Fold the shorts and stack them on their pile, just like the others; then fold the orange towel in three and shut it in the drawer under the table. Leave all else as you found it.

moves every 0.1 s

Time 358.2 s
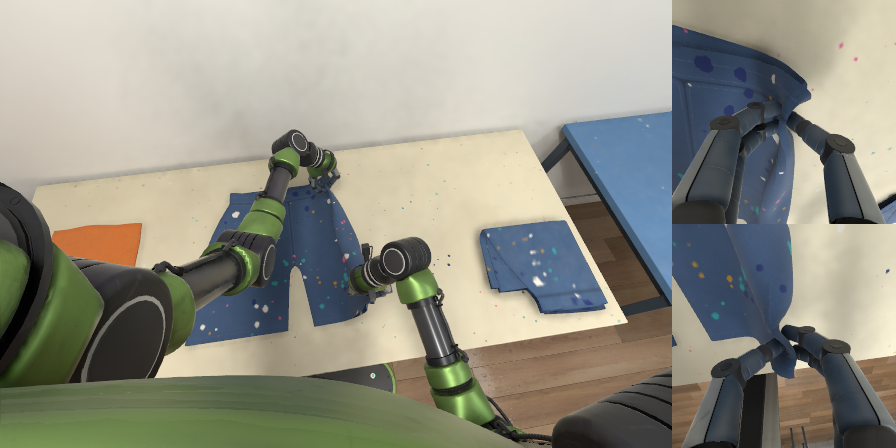C563 R518696303510600502598490515000t500494643i512506647m488513642e560653224 L490713394509600502594491532000t500508645i512490646m488492646e454642304 E512563

R471478495500500496500 L491489497500502498500
R470478495500500496500 L491489497501502498500
R469478495501500497500 L490489497500502498500
R471480495501500498500 L491490497
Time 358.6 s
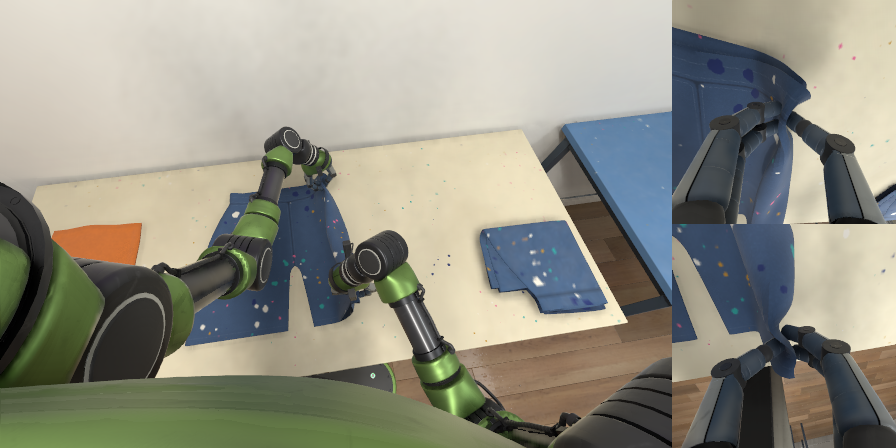C563 R510690302514599502598486515000t500494643i512506647m488513642e559654230 L487710394511599502595488530000t500508645i512490646m488492646e453643302 E512563

R474483495500500498500 L492491497500501498500
R479487496500500498500 L494493498
R485490497 L495495498500501499500
R491494498
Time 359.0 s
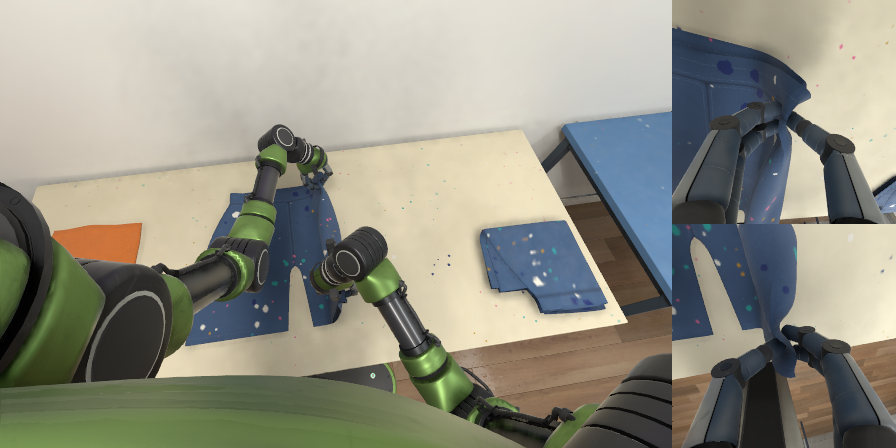C563 R501684300517598503597483515000t500494643i512506647m488513642e556654235 L485707393514599502595486529000t500508645i512490646m488492646e452643301 E512563

R496497498
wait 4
L501499499
R501499499
L502499499
